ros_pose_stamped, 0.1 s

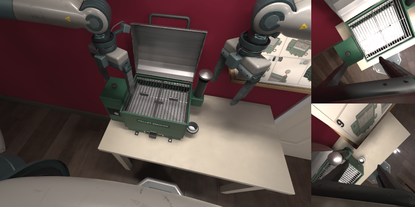R 512 -158 358, 0 0 -100, -84 -54 0, 107. L 482 246 328, 0 0 -100, -35 -94 0, 120. Base. Head 12 55. Camera 126 16 760, 56 12 -82, 21 -98 0
right_pose: {position: {x: 0.5120, y: -0.1585, z: 0.3579}, orientation: {x: -0.877, y: 0.480, z: -0.002, w: 0.001}}
right_gripper: {position: 0.1074}
left_pose: {position: {x: 0.4824, y: 0.2459, z: 0.3281}, orientation: {x: 0.984, y: -0.180, z: 0.002, w: 0.002}}
left_gripper: {position: 0.1199}
base: {forward: 0.0000, left: 0.0000, turn_left: 0.000}
head: {pan: 0.210, tilt: 0.960}

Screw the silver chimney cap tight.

right_pose: {position: {x: 0.4678, y: -0.1954, z: 0.3342}, orientation: {x: -0.877, y: 0.480, z: 0.002, w: -0.002}}
right_gripper: {position: 0.1204}
left_pose: {position: {x: 0.4582, y: 0.2685, z: 0.3283}, orientation: {x: 0.984, y: -0.180, z: -0.002, w: 0.001}}
base: {forward: 0.0001, left: 0.0000, turn_left: 0.000}
